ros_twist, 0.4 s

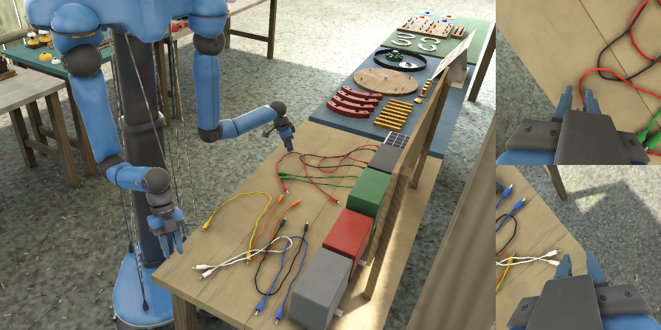R 546 -139 144, 40 0 -91, 0 -100 0, 30. L 92 606 41, 1 35 -94, 96 -25 -8, 25. Base. Camera 1408 -424 1079, -70 43 -57, 50 86 4

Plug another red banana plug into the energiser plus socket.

right_twist: {linear: {x: 0.000, y: 0.000, z: 0.000}, angular: {x: 0.00, y: 0.00, z: 0.00}}
right_gripper: {position: 0.030}
left_twist: {linear: {x: 0.000, y: 0.000, z: 0.000}, angular: {x: 0.00, y: 0.00, z: 0.00}}
left_gripper: {position: 0.030}
cmd_vel: {linear: {x: 0.000, y: 0.000}, angular: {z: 0.000}}
